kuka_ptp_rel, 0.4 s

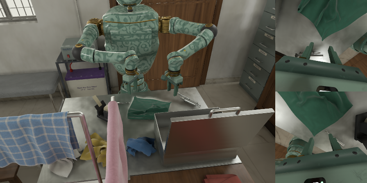R joints 92 14 -93 97 114 -104 65, 445 -4 97, 1 0 -100, 79 -62 0, 50. L joints 107 47 -112 107 115 -87 21, 477 233 97, 0 0 -100, -89 -45 0, 50. Torso joints 291. Base. Camera 1381 25 769, -81 0 -59, 3 100 -3

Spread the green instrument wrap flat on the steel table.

R: PTP_REL {A1 0.38, A2 -0.72, A3 -0.16, A4 -0.56, A5 0.45, A6 -0.02, A7 1.32}
L: PTP_REL {A1 0.33, A2 -0.76, A3 -0.21, A4 0.00, A5 0.19, A6 0.10, A7 3.23}
